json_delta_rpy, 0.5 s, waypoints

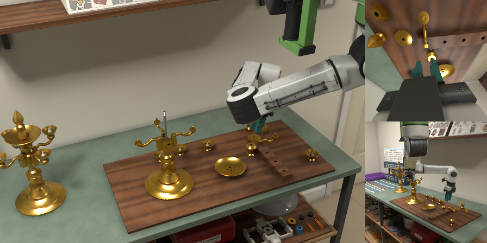R 713 122 118, -2 21 -98, -100 -9 0, 23. Base. Camera -475 847 1035, 79 -28 -54, -36 -93 -4

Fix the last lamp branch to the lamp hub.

{"arm": {"position": {"x": -4.9, "y": -23.8, "z": -18.6}, "rotation": {"roll": -0.4, "pitch": -0.1, "yaw": -5.8}}}
